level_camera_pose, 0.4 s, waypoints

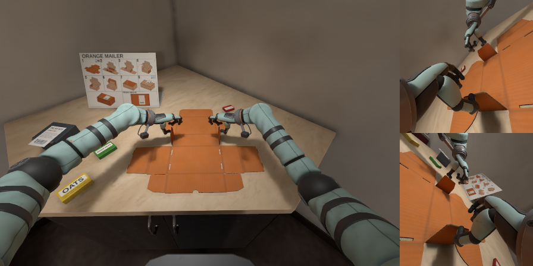R 74 470 513, -32 93 18, -82 -37 45, 25, tips 15 15 89, 13 68 91, 6 36 63. L -112 469 510, 32 93 19, -80 37 -47, 26, tips 15 -14 90, 13 -68 91, 5 -37 63. Base. Head 0 41. Camera 542, 0 70 72, 100 0 0
R519617378468593518418463545025t500500500i500500500m500500500 L472617378532593519420537453026t500500500i500500500m500500500 B500500500 E500500

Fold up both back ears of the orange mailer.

R507630380470592526431460560029t499495501 L483629380530591527433541438029t499504500
